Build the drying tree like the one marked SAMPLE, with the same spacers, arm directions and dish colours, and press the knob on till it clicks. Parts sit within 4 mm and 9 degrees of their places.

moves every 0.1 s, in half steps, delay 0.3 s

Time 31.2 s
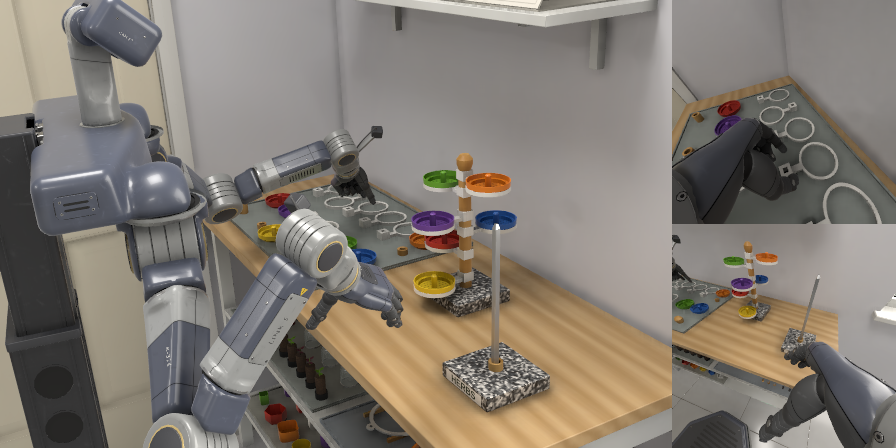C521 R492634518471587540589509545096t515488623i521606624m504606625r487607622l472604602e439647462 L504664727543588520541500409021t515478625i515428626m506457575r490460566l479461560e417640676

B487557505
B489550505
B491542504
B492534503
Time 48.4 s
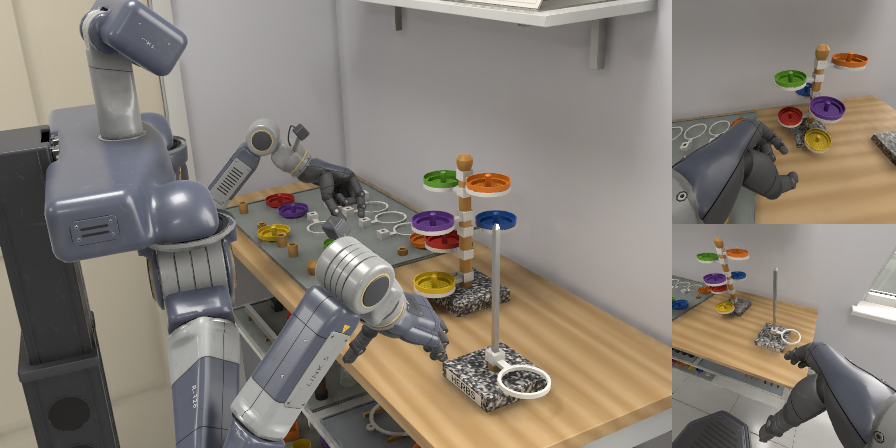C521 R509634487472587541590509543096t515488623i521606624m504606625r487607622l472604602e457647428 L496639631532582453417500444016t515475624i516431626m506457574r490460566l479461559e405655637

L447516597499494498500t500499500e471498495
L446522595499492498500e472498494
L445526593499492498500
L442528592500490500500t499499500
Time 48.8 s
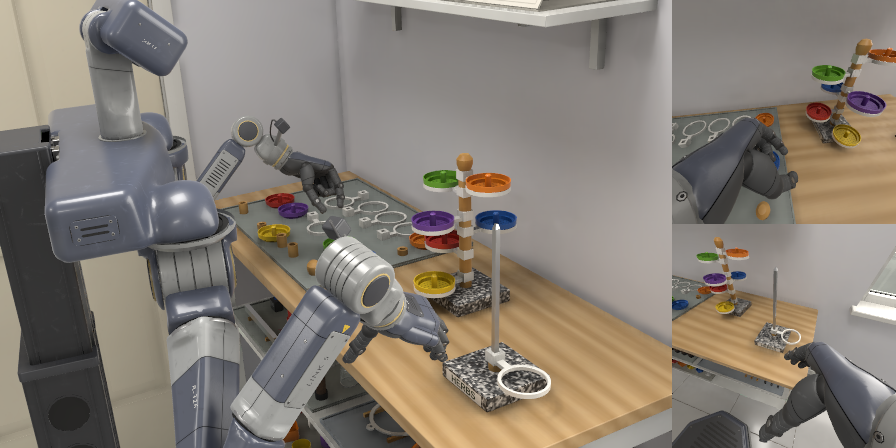C521 R509634487472587541590509543096t515488623i521606624m504606625r487607622l472604602e457647428 L485641653534582453419500442016t515475624i515432626m506457574r490460566l479461559e398655635

L441532591500488500500
L442536588499486498500t500499500i500501500
L441536586499486498500e482492502
L441536586499486498500t500499500i500502499e481486507
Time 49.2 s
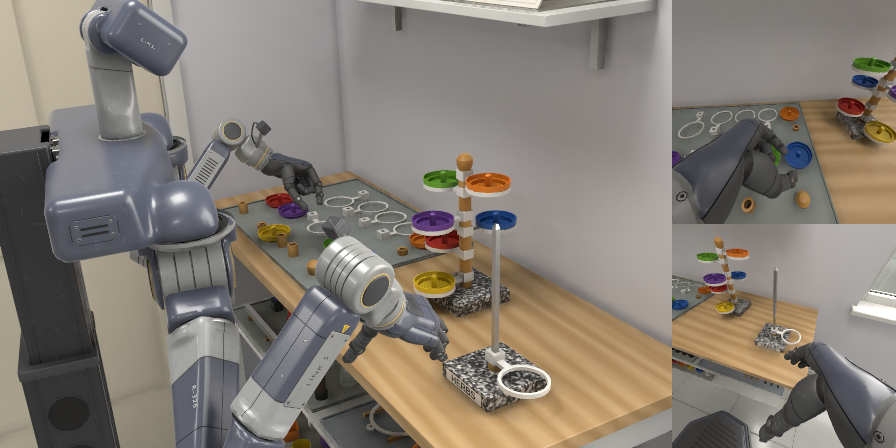C521 R509634487472587541590509543096t515488623i521606624m504606625r487607622l472604602e457647428 L473648673538581455423500436015t515474624i515432626m506457574r490460566l479461559e393655634

L441536586500486500500
L441536586500486500500i500502500
L442536585499488498500t500499500i500501500
L442536585499488498500i500499500
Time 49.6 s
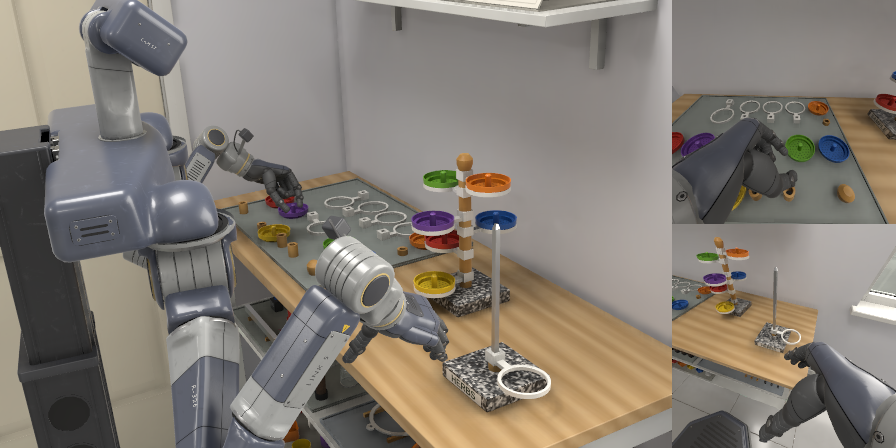C521 R509634487472587541590509543096t515488623i521606624m504606625r487607622l472604602e457647428 L460656693543580458430500429013t515473624i515434625m506457574r490460566l479461559e390653635

L445534579500486500500i500501500
L450530571500488500500
L463520551500492500500e497472521
L479512530500494500500
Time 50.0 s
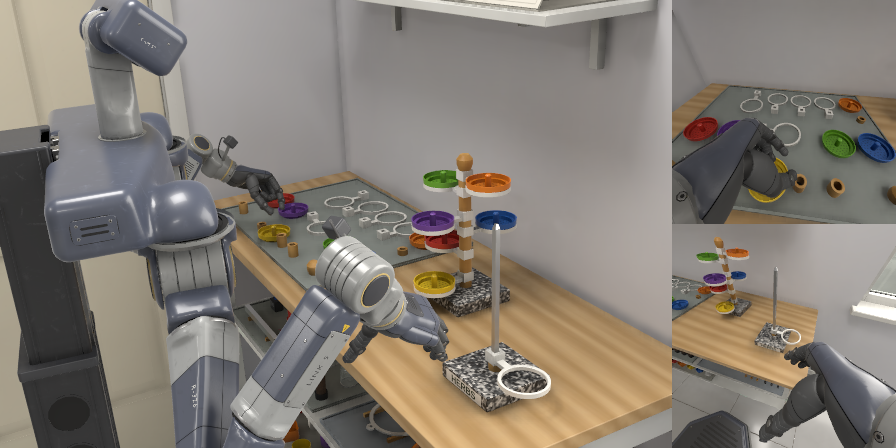C521 R509634487472587541590509543096t515488623i521606624m504606625r487607622l472604602e457647428 L448664712548579461437500422012t515472624i515434625m506457574r490460566l479461559e390647641

L487506513
L493500504
hold
L499498498
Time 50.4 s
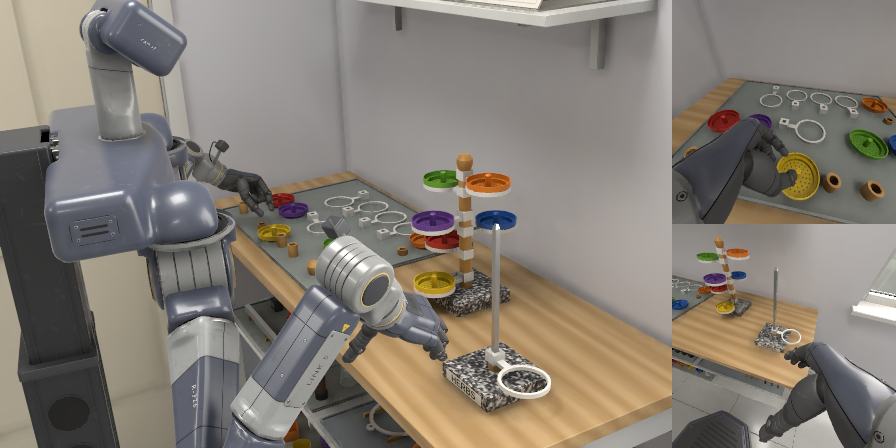C521 R509634487472587541590509543096t515488623i521606624m504606625r487607622l472604602e457647428 L443668720549579463440500420012t515472624i515435626m506457574r490460566l479461559e390643644

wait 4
L500498496
L500498493
hold
hold
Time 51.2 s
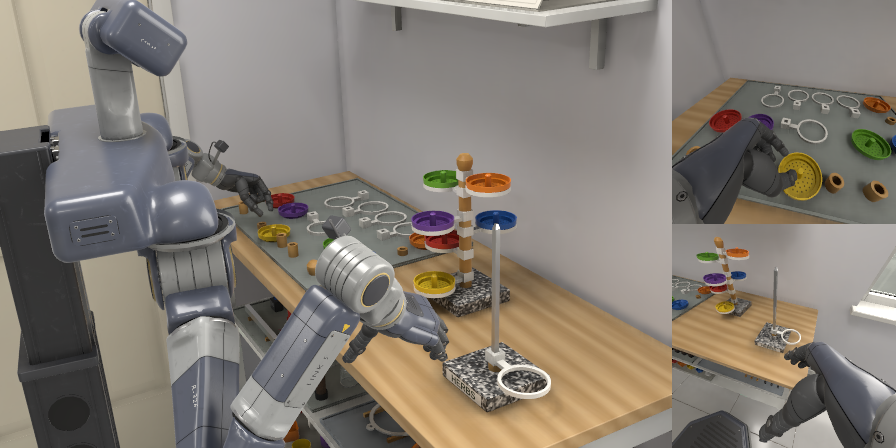C521 R509634487472587541590509543096t515488623i521606624m504606625r487607622l472604602e457647428 L443668720549579463440500420012t515472624i515435626m506457574r490460566l479461559e390643644

L506512491
L516528483
L517536482
L515534486t500496500i500505500
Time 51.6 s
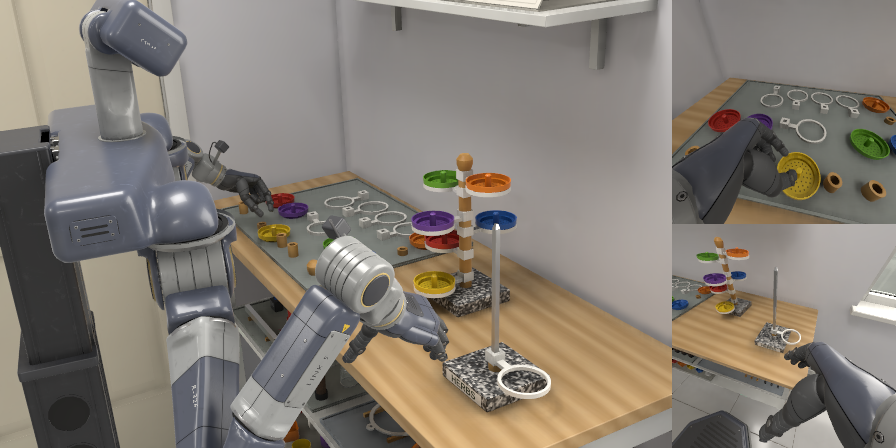C521 R509634487472587541590509543096t515488623i521606624m504606625r487607622l472604602e457647428 L443668719549579463440500420012t515472624i515435626m506457574r490460566l479461559e390644643

L510532489t500495500
L505526492t500495500i500506500
L500516496502498499500t500495500i501506500
L499504498t500495500i501506500
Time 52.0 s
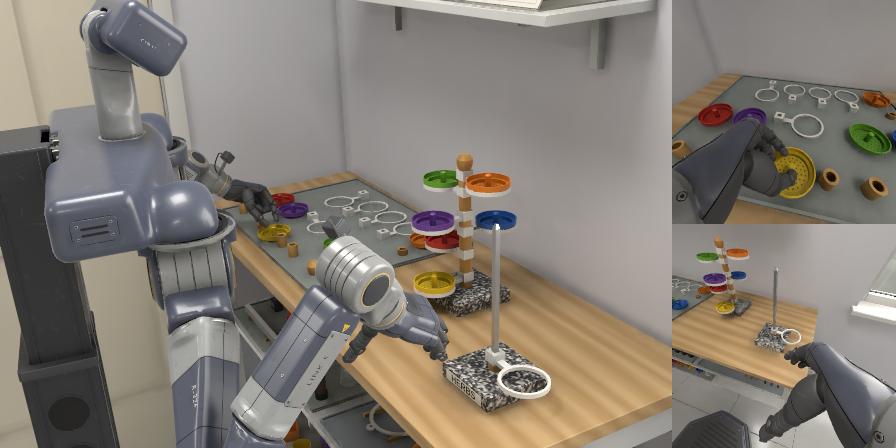C521 R509634487472587541590509543096t515488623i521606624m504606625r487607622l472604602e457647428 L447676716549579463440500420008t515470624i516437626m506457574r490460566l479461559e391649640

L499500498500500500500t500499500i500503500
Lt500495498i500506497m500500499r500500499
Lt501489496i502511495m501500497r500500497l500500498
L499494498t501485495i502514494l501500497
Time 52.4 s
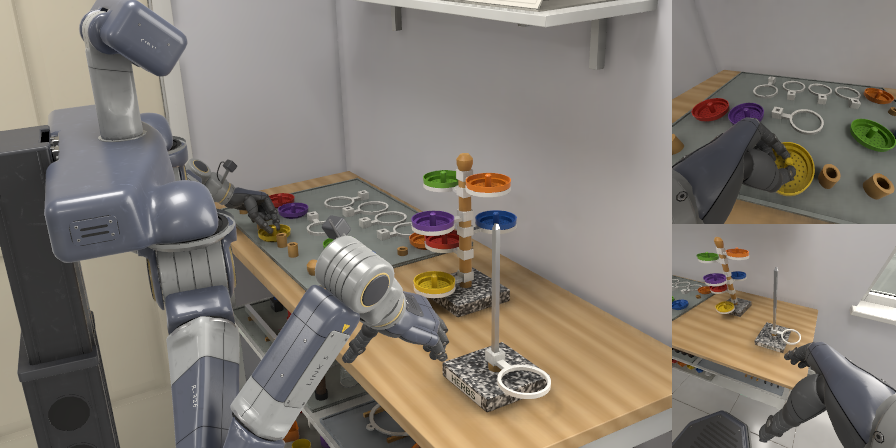C521 R509634487472587541590509543096t515488623i521606624m504606625r487607622l472604602e457647428 L447679716550579464441501419002t515466625i516442626m506457574r490460566l479461559e392650639

L499470498t501486495i502513495m500500497r500500497
L499442498m500500497r500500497l501499497
L502414499500498500500m500500497r500500497e484478512
L506396499500496500500m500500497r500500497l500500498e484470517
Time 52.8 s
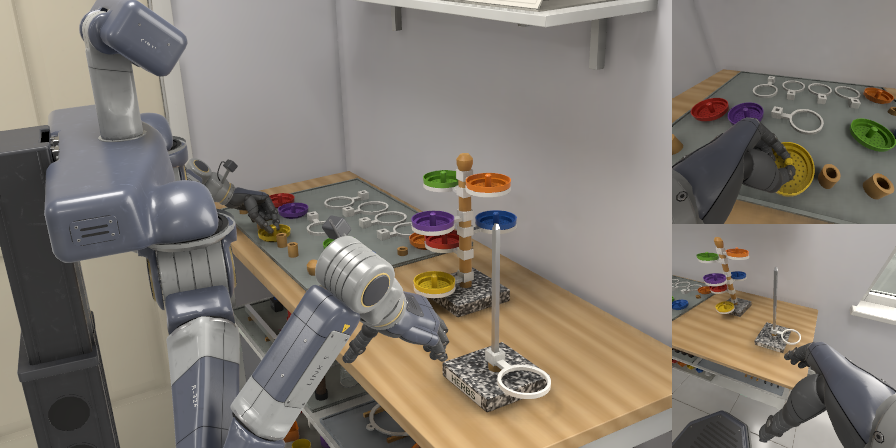C521 R509634487472587541590509543096t515488623i521606624m504606625r487607622l472604602e457647428 L447678716550579463441500419000t515465624i516443625m507457572r490460563l479461557e391649640

L508388497500494500500m500500497r500500497l500500498e489468521
L511388498500492500500e493466523
L513390499500492500500m500500497r500499498l500499498e495460526
L515388498499494498500e499452529
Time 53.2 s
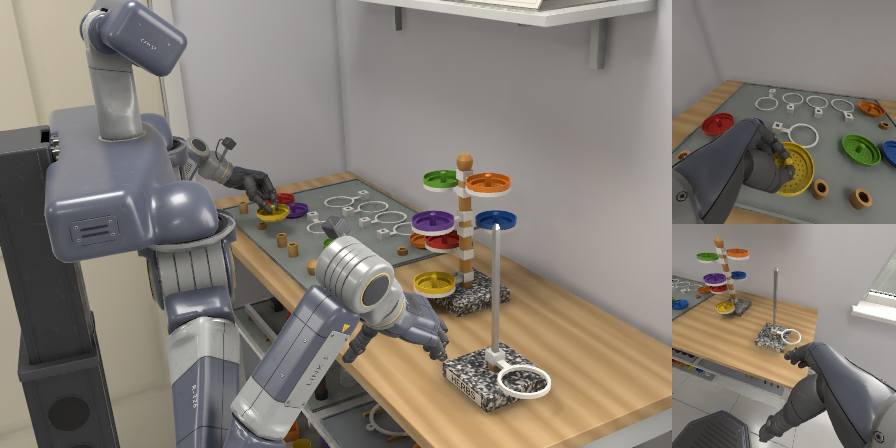C521 R509634487472587541590509543096t515488623i521606624m504606625r487607622l472604602e457647428 L449659716550579465443500418000t515465624i516443625m507456568r490460560l479461554e389644643

L512388497499494498500m500500497r500499498e502450529
L511390498500492500500e502444529
L514390496500492500500m500499498r499499499l500499499e504440528
L516390492502494499500
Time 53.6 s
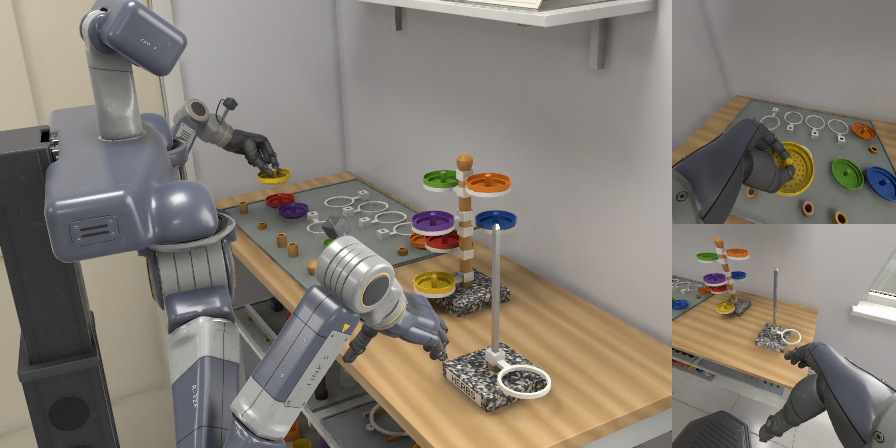C521 R509634487472587541590509543096t515488623i521606624m504606625r487607622l472604602e457647428 L452635716552579467447500415000t515465624i516443625m507456565r490459558l479460552e388634649

L522394479500494500500
L529402463500494500500r500498499
L540420442
L547440424e506484506
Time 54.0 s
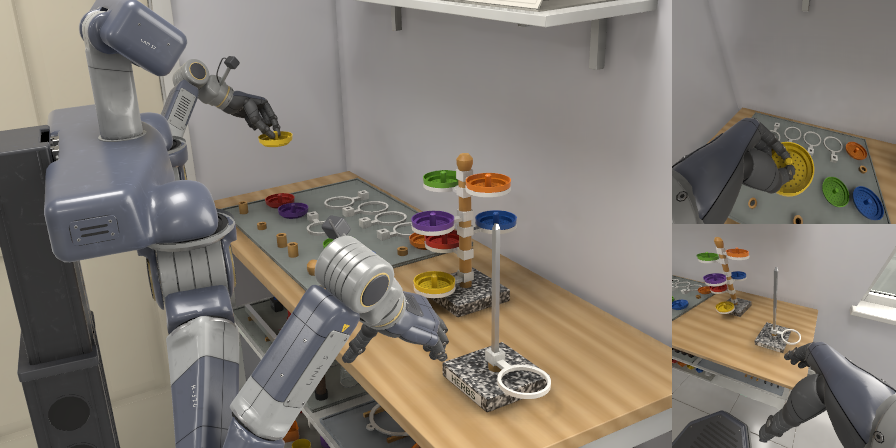C521 R509634487472587541590509543096t515488623i521606624m504606625r487607622l472604602e457647428 L455611715554579471452500412001t515465624i516443625m507455563r490459556l478459551e390621655

L549464413e504496502
L550484406499502498500e509512499
L552496402499504498500e513518499
L552500402500506500500e517514501
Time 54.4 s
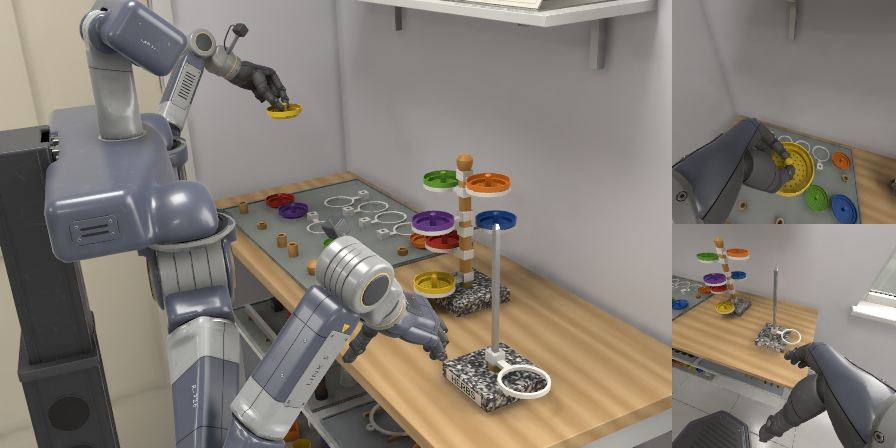C521 R509634487472587541590509543096t515488623i521606624m504606625r487607622l472604602e457647428 L465596702554579472454500411001t515465624i516443625m507455563r490457556l478459551e391617657

L550502403500506500500e523512502
L550502403e526506505
L552502402499504498500e529498505
L552500402497506499500e536492508
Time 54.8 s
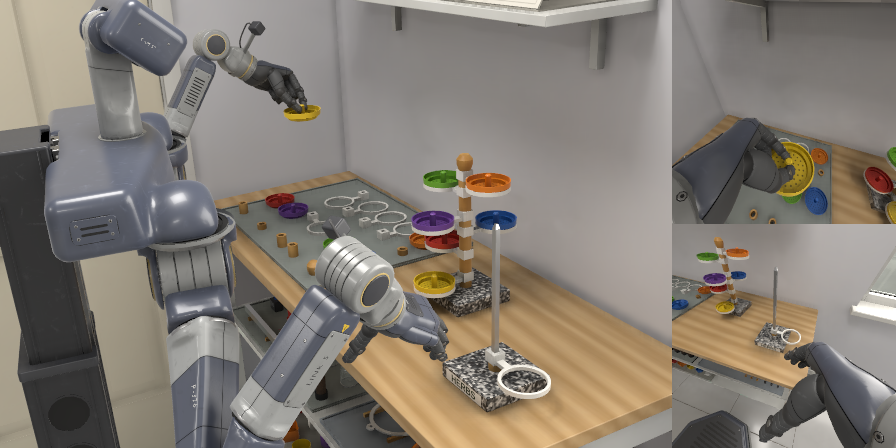C521 R509634487472587541590509543096t515488623i521606624m504606625r487607622l472604602e457647428 L476595681554579471452501412001t515465624i516443625m507455563r490457556l478459551e395620657

L550500403500506500500e541488510
L550502403500504500500e544484510
L550502403500504500500e549480510
L550502403500504500500e559474508
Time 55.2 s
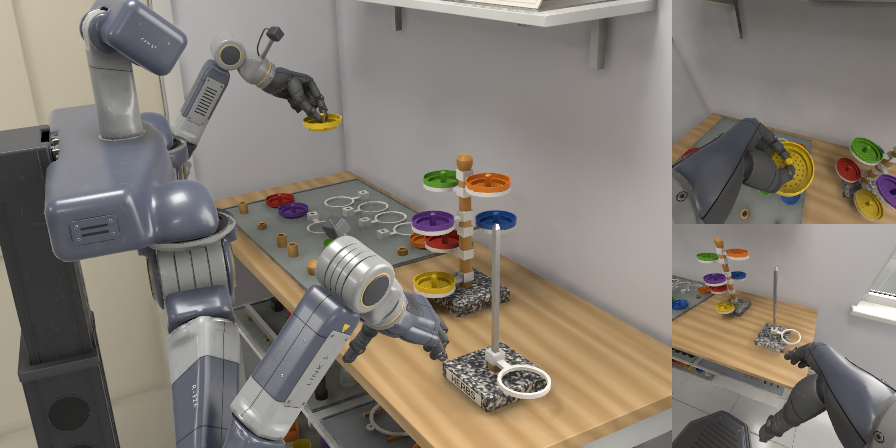C521 R509634487472587541590509543096t515488623i521606624m504606625r487607622l472604602e457647428 L488596659553579469449500414001t515465624i516443625m507455563r490457556l478459551e402619658

L550500403500504500500e565470507
L550502403500504500500e574468501
L551502405500504500500e576466497
L551502405499504498500e579464491
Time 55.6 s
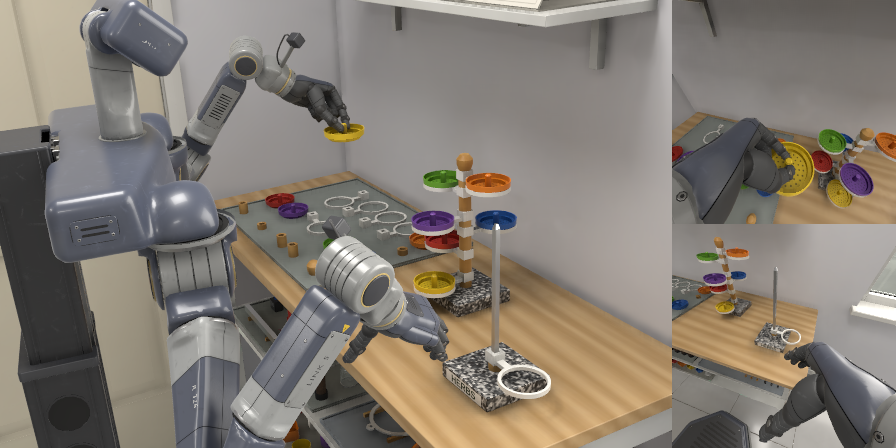C521 R509634487472587541590509543096t515488623i521606624m504606625r487607622l472604602e457647428 L500597638552579468447500415001t515465624i516443625m507455563r490457556l478459551e415613660

L550500403499504498500e585460482
L549500404500506500500e585462478
L549502404e587462469
L550502403500504500500e588462460
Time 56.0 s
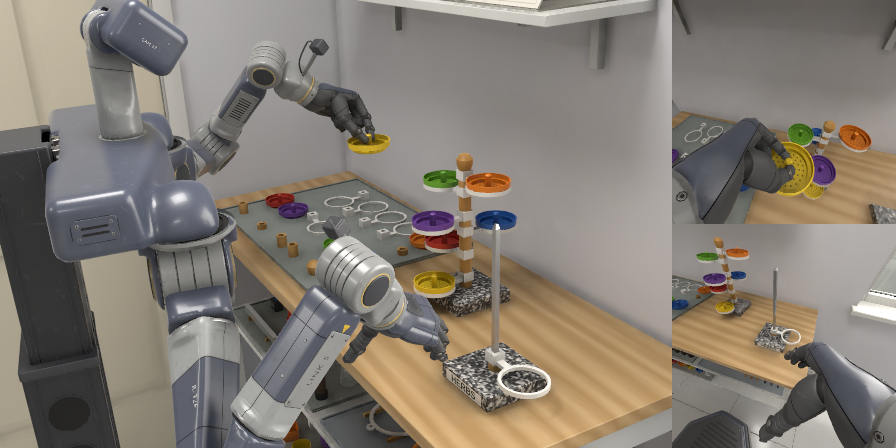C521 R509634487472587541590509543096t515488623i521606624m504606625r487607622l472604602e457647429 L511597617551579466444500417001t515465624i516443625m507455563r490457556l478459551e432605658

L550500403499504498500e587468451
L550502406499504498500e581470445
L550502406500504500500e578474440
L549502404500504500500e574476433
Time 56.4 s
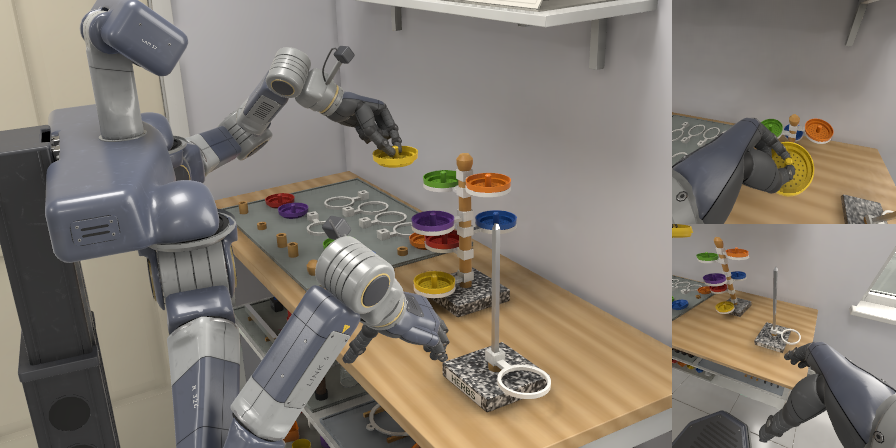C521 R509634487472587541590509543096t515488623i521606624m504606625r487607622l472604602e457647428 L523598596550579465442501419001t515465624i516443625m507455563r490457556l478459551e452597650

L549502404499504498500e565478431
L550500406499504498500
L550502406500504500500
L550502406500504500500e549488420
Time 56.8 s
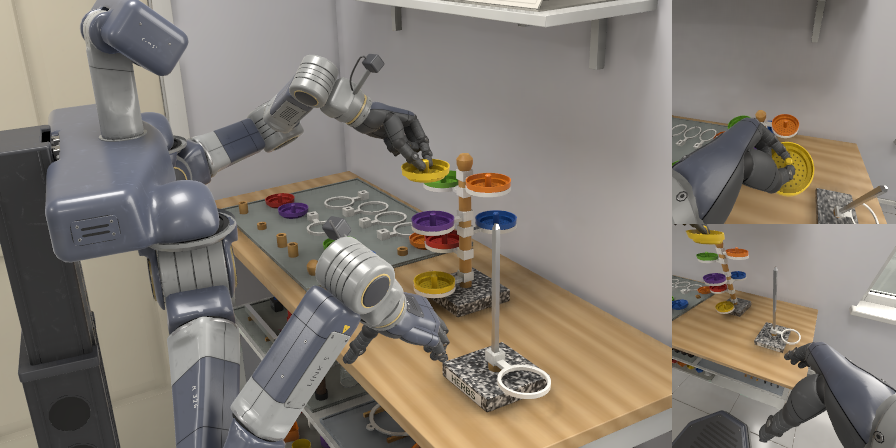C521 R509634487472587541590509543096t515488623i521606624m504606625r487607622l472604602e457647428 L534599575549579463439500421001t515465624i516443625m507455563r490457556l478459551e468591635

L550502406499504498500e543486414
L550500406499504498500e538490410
L550500406499504498500e532490407
L548502407499504498500
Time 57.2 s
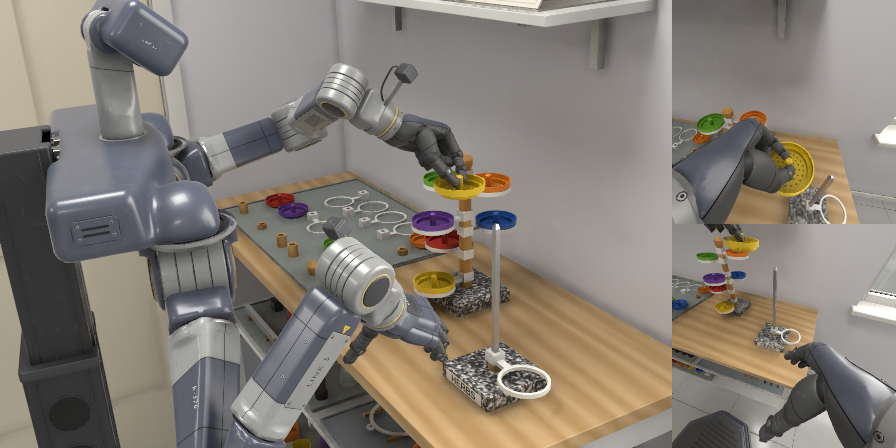C521 R509634486472587541590509543096t515488623i521606624m504606625r487607622l472604602e457647428 L546599553548579462437500422001t515465624i516443625m507455563r490457556l478459551e479588617

L549508408
L548518411
L542542420500496500500e506510404
L533566435500490500500
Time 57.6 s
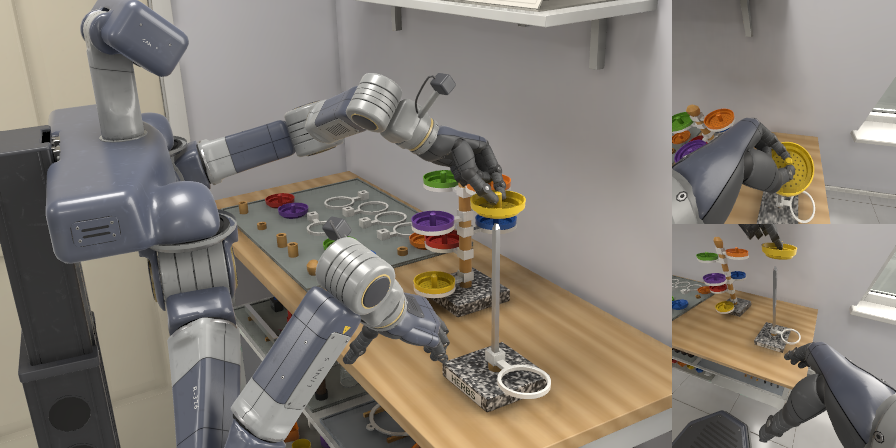C521 R509634486472587541590509543096t515488623i521606624m504606625r487607622l472604602e457647428 L558600532547579460435500424001t515465624i516443625m507455563r490457556l478459551e485587596

L519588462499482498500
L507604489499478498500
L496608509499478498500
L488606519499476498500e501548490
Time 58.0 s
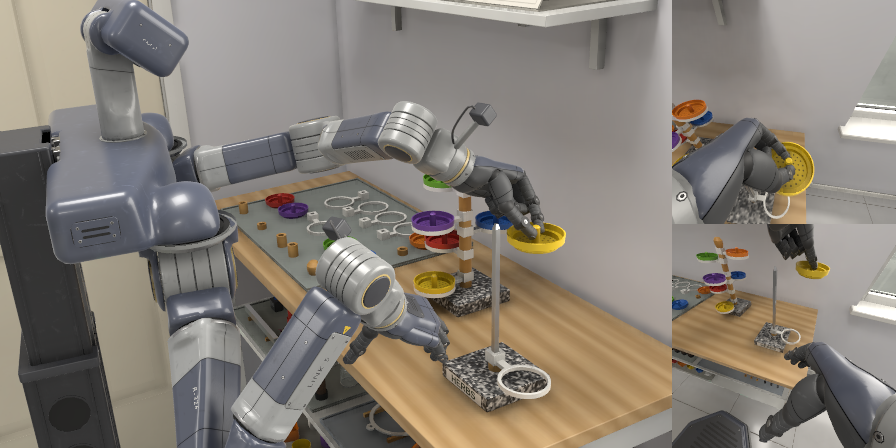C521 R509634486472587541590509543096t515488623i521606624m504606625r487607622l472604602e457647428 L566611516548579463439500421001t515465624i516443625m507455563r490457556l478459551e486592578

L483606522500476500500e498548489
L485604521500476500500e495550484
L488602522500478500500e495548480
L488590519500480500500
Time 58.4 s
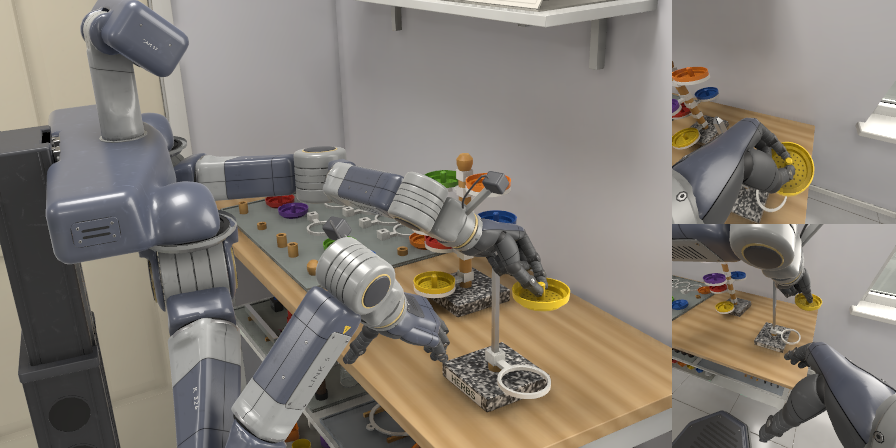C521 R509634487472587541590509543096t515488623i521606624m504606625r487607622l472604602e457647428 L566635518555578471454500411001t515465624i516443625m507455563r490457556l478459551e486603575

L490554514500488500500
hold
L497498502
hold
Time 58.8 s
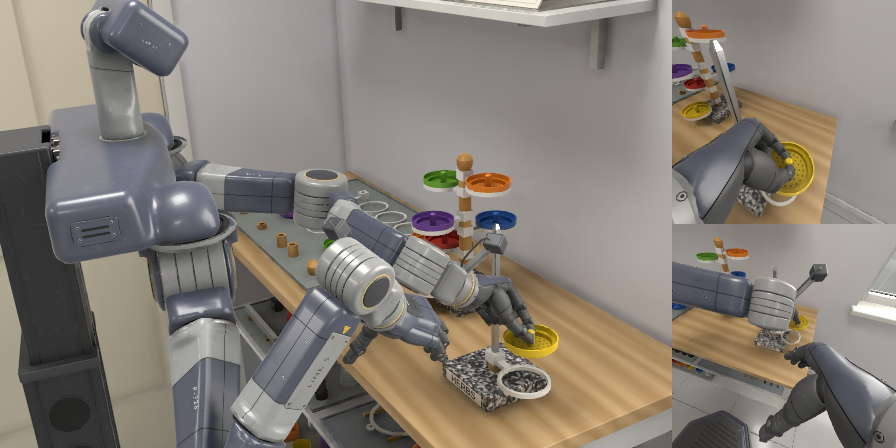C521 R509634486472587541590509543096t515488623i521606624m504606625r487607622l472604602e457647428 L564656522559579480468500405001t515465624i516443625m507455563r490457556l478459551e485612572

L496500500
L495512503500496500500
L494526506500492500500
L496520505
